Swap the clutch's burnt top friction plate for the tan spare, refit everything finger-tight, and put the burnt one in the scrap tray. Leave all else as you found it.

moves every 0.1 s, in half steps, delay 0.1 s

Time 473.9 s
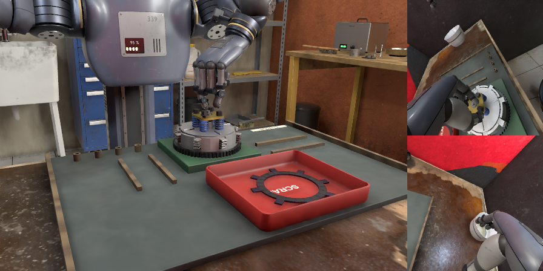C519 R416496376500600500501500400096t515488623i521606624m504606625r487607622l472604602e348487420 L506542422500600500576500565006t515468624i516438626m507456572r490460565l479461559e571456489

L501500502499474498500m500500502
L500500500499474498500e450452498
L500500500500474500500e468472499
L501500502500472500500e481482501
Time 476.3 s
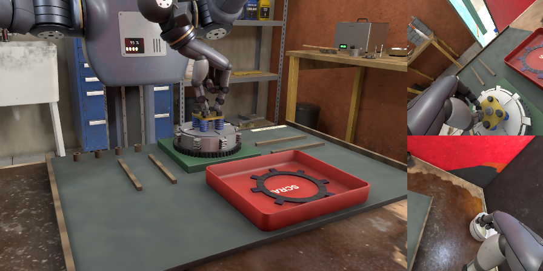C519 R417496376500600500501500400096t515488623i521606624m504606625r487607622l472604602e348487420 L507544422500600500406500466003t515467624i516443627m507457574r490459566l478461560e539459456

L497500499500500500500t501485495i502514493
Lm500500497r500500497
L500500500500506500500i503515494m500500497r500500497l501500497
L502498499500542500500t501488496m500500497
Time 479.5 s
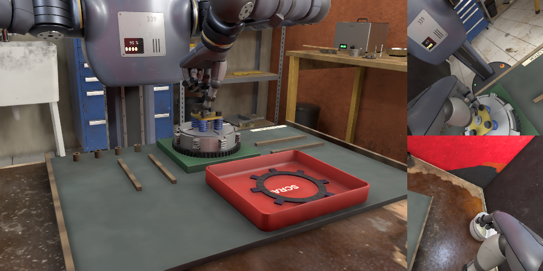C519 R416496376500600500501500400096t515488623i521606624m504606625r487607622l472604602e348487420 L505543422499600498533499405000t511452620i516445625m507455563r489457556l478459551e563493458

L512504498502608495500e436430473
L512502498502550495500t505501501i502511496m500500501r500500501l500500501e467468487
L511500496501462497500t505507503i501503498m500500502r500501504l500500503e514498510
L511500496500406500500t504514504i499495500m500501506r501502508l501502507e542504527
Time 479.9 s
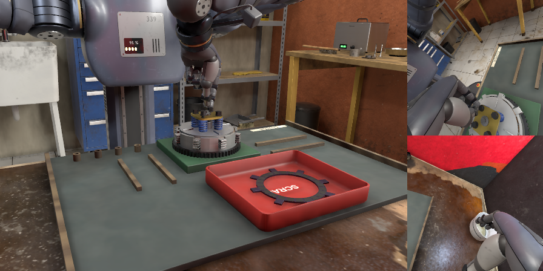C519 R416496376500600500501500400096t515488623i521606624m504606625r487607622l472604602e348487420 L505543423500600499483499402000t511452620i516446625m507455563r490458556l478459551e551482452

L511498496500390500500t505516505i499492501m499501510r500501505l501502505e555502539
L509498496502386499500t507518505i499492501e561498547
L504500499503386501500t507516504r500500502l500500502e564496557
L500498500503388501500t503507501i500499500m500500502
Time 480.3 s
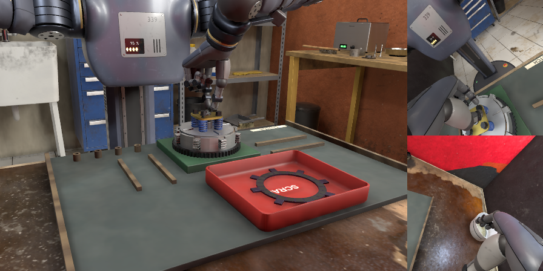C519 R417496376500600500501500400096t515488623i521606624m504606625r487607622l472604602e349487420 L507543422501600499559499419006t515468624i516438625m506456573r490459562l478461557e562482460

L501496502501388502500t500499500e563484576
L500496500501388502500r500500502l500500501
L498498501501388502500t498496500e541462579
L498500501501392502500l501500501
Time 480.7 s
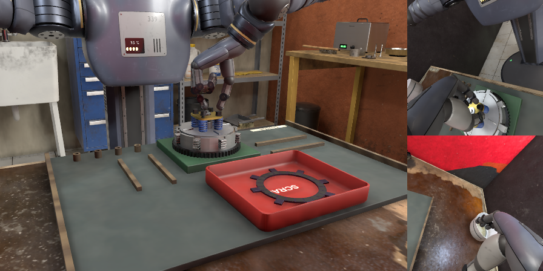C519 R417496376500600500501500400096t515488623i521606624m504606625r487607622l472604602e348487420 L507543422501600499598499479008t516470625i516438625m506456574r490459565l478460558e575478476

L500498500501398502500e501426559
L500498500501414502500
L498498501499442503500r500501500
L498500501498464501500
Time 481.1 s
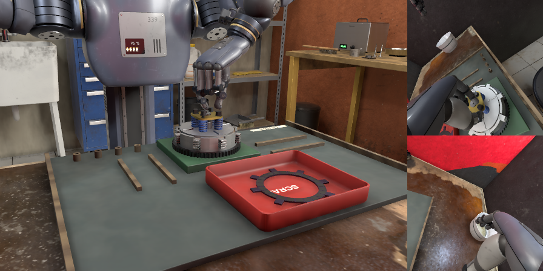C519 R417496376500600500501500400096t515488623i521606624m504606625r487607622l472604602e348487420 L507543422501600500583499555006t515468625i516438625m506456574r490459566l479460559e576464488

L500500500500472500500
L500500500500474500500e454440498
L500500500500474500500
L502498499500472500500e445446497
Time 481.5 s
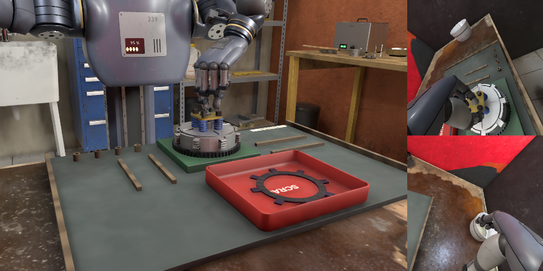C519 R417496376500600500501500400096t515488623i521606624m504606625r487607622l472604602e348487420 L507543422500600500571500571006t515468625i516438625m506456574r490460566l479460559e568451489

L502500499502472499500e460464500
L500500500500474500500e474478499
L501500502500472500500e485486499
L499500503500470500500e502502499
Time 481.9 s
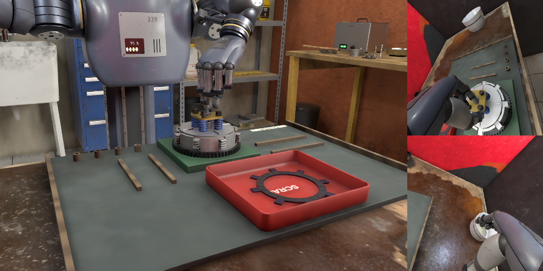C519 R417496376500600500501500400096t515488623i521606624m504606625r487607622l472604602e348487420 L507543422500600500553500585006t515468625i516438625m506456574r490460566l479460559e559443489

L499498498500468500500
L501498497500468500500e535534497
L501500497500470500500
L500500500500470500500e522528490
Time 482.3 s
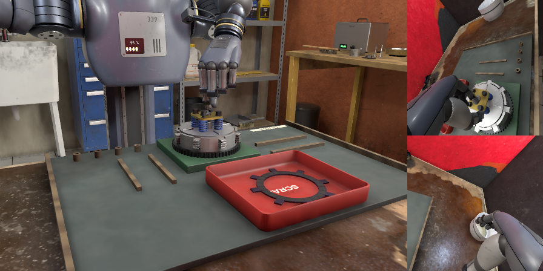C519 R417496376500600500501500400096t515488623i521606624m504606625r487607622l472604602e348487420 L507543422500600501532499595006t515468625i516438625m506456574r490460566l479460559e562446489

L500500500500464500500
L500500500500438500500
L500500500500410500500e447484450
L498500501500396500500e418474437
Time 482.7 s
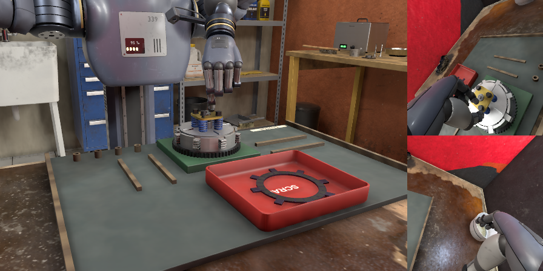C519 R417496376500600500501500400096t515488623i521606624m504606625r487607622l472604602e348487420 L507542422500600501493499600006t515468625i516438625m506456574r490460566l479460559e564450485

L499500498500392500500
L500502500499392498500e428508429
L501504502500390500500e464554422
L501506502500390500500e479568427
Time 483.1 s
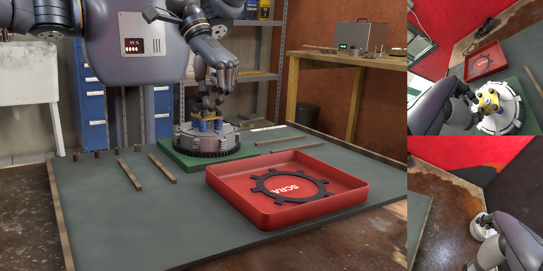C519 R416496376500600500501500400096t515488623i521606624m504606625r487607622l472604602e348487420 L507542422500600499422500563006t515468625i516438625m506456574r490460566l479460559e548447471

L503506501503390501500t500495499i500503500
L498506501503390501500t500498499i500505500
L498504501502396499500
L501504502502432499500i501505500
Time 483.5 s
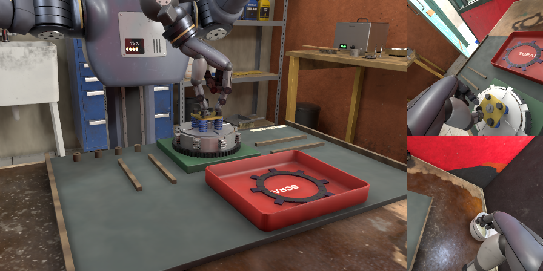C519 R416496376500600500501500400096t515488623i521606624m504606625r487607622l472604602e348487420 L507543422500600499401500485003t514467624i516441626m506456574r490460566l479460559e542458458

Lt501500500i501505500
L501502502500496500500t501501500i501505500
L500502500t501500500
L499502498500506500500t501494499i501505498m500500499
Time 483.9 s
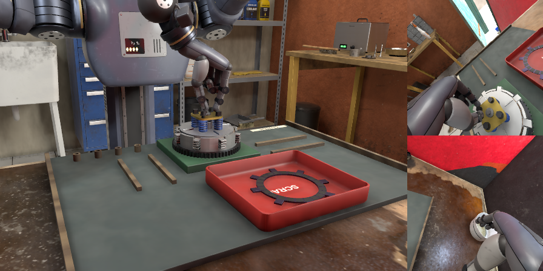C519 R417496376500600500501500400096t515488623i521606624m504606625r487607622l472604602e348487420 L507544423500600500406500465002t515468624i517445626m506456574r490460566l479460559e539461455

L499502498501538502500t501488497i501510496m500500497r500500497l500500498e504486509
L497502499501576502500t502484495i502514494
L497502499500594500500t501487496m500500497r500500497l500500497
L498502501500598500500t501487496i503516494m500500497r500500497
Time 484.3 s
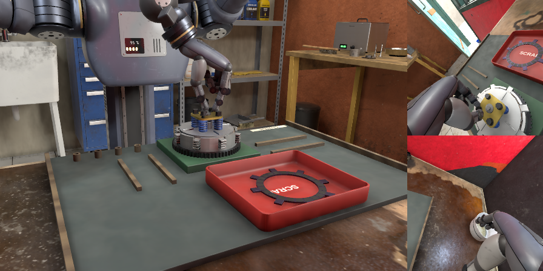C519 R417496376500600500501500400096t515488623i521606624m504606625r487607622l472604602e348487420 L507544422500600500400500502000t515465624i516445626m506456572r490460563l479460557e541458457

L499502498500598500500t499487496i503516494m500500497r500500497l501499498e549486539
L499502496498600501500t497488496m500500497r500500497l501499498
L497502493498600501500t498487496m500500497r500500497l500499498
L494502489499600503500e576510559
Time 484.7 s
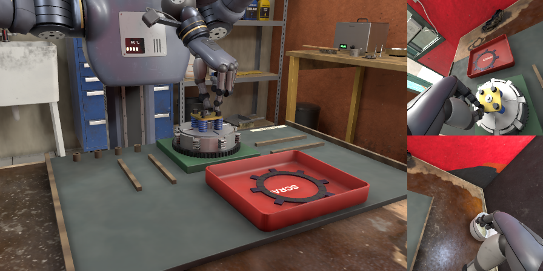C519 R417496377500600500501500400096t515488623i521606624m504606625r487607622l472604602e348487420 L508544423501600501428500569000t516463623i516444626m506456568r490460560l479460555e552456466

L488500490499600503500i503516494m500500497r500499497l500500498e575516563
R492502497 L480500493499602503500m500500497l500499498e572524565
L476500494500600504500t501493498e560526561
L473500495501596504500i502513495m500499498r500499499l500499498e544520549
